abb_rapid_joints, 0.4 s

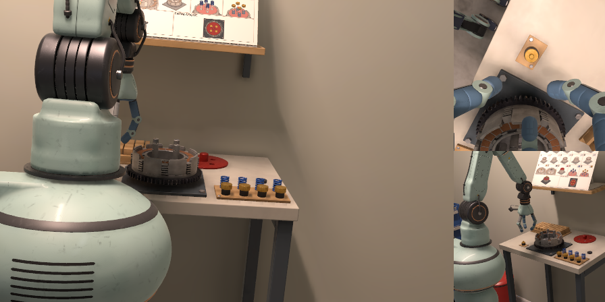R joints 8 10 137 7 29 -15, 316 -33 116, 0 5 -100, 100 1 0, 49, tips 0 -40 147, 25 15 147, -25 15 147. Torso joints 311. Base. Camera -1035 -135 431, 97 -11 -24, -9 -99 9
MoveAbsJ [8.1,9.8,136.6,7.0,29.3,-14.7], vmax, fine, tool0;
g_MoveTo 49.1;
Set_thumb [0.0,-39.7,146.7];
Set_index [25.3,14.6,146.8];
Set_middle [-24.7,14.6,147.1];
Set_torso [311.4];
Set_base [0.0,0.0,0.0];

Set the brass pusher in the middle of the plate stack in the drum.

MoveAbsJ [6.0,14.4,139.8,13.1,21.8,1.4], vmax, fine, tool0;
g_MoveTo 30.0;
Set_thumb [0.0,-29.3,145.7];
Set_index [15.0,8.6,144.8];
Set_middle [-15.4,9.2,145.0];
Set_base [-0.1,-0.1,0.0];
